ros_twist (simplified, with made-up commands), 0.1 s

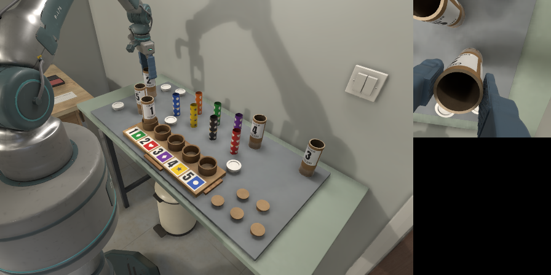R 431 518 147, -1 -1 -100, -21 98 0, 48. Base. Camera 191 -571 667, 35 69 -63, 90 -43 3

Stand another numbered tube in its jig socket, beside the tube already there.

twist: {linear: {x: -0.011, y: -0.066, z: 0.220}, angular: {x: 0.02, y: -0.02, z: 0.00}}
gripper: {position: 0.044}
cmd_vel: {linear: {x: 0.000, y: 0.000}, angular: {z: 0.00}}
